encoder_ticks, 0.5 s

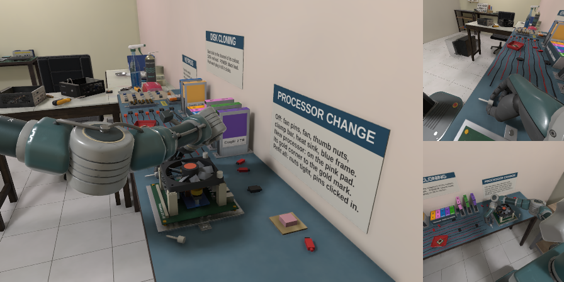R joints 72 23 -81 63 122 -82 -46, 513 7 15, -53 1 -85, 1 100 0, 6, tips 15 31 124, 16 60 126, 6 44 74, -10 40 66, -21 39 60. Torso joints 612. Base. Camera 371 -772 429, 34 86 -38, 93 -37 -1
2865,2312,1124,2759,3437,1112,1524,6,15,31,124,16,60,126,6,44,74,-10,40,66,-21,39,60,612,0,0,2048

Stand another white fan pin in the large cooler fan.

2865,2312,1124,2760,3437,1112,1524,0,15,40,122,16,51,123,6,44,72,-10,40,64,-21,39,58,612,0,0,2048
